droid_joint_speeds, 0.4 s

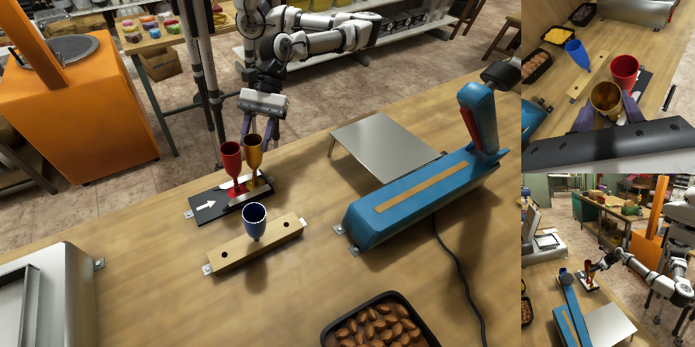R joints -46 89 81 129 114 59 -41, 699 -237 161, 49 -55 -68, -75 -66 0, 44. Torso joints 638. Base. Camera 1094 -413 572, -57 28 -77, 46 88 -3

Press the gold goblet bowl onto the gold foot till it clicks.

[0.00, 0.06, -0.10, 0.00, -0.11, 0.04, 0.01, 0.69, 0.000, 0.000, 0.000, 0.000]
